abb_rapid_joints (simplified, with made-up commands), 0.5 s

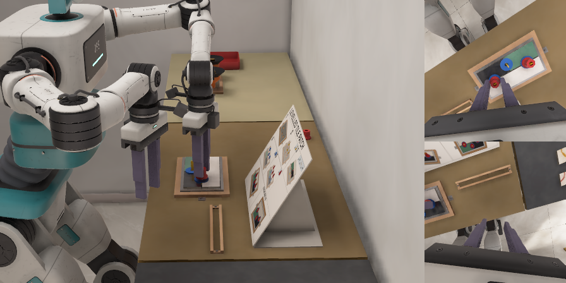R joints 94 58 -93 139 -88 88 -79, 295 -198 112, 0 0 -100, -33 -95 0, 51. L joints 96 19 -108 105 -88 73 69, 391 38 50, 0 0 -100, 28 96 0, 31. Torso joints 270. Base. Camera 578 -1612 822, -9 92 -39, 100 9 -1
T_ROB_R: MoveAbsJ [94.1,57.7,-93.4,139.4,-88.4,88.4,-79.3], v10, fine, tool0;
T_ROB_R: g_MoveTo 50.8;
T_ROB_L: MoveAbsJ [96.4,18.8,-107.6,105.5,-88.2,73.5,69.0], v10, fine, tool0;
T_ROB_L: g_MoveTo 30.9;
Set_torso [270.0];
Set_base [0.0,0.0,0.0];

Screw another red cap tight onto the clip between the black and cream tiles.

T_ROB_R: MoveAbsJ [94.0,57.6,-93.6,139.4,-88.6,88.3,-79.3], v10, fine, tool0;
T_ROB_L: MoveAbsJ [97.0,18.4,-108.5,105.6,-88.0,72.8,128.3], v10, fine, tool0;
Set_torso [271.1];
Set_base [-0.2,0.0,0.0];
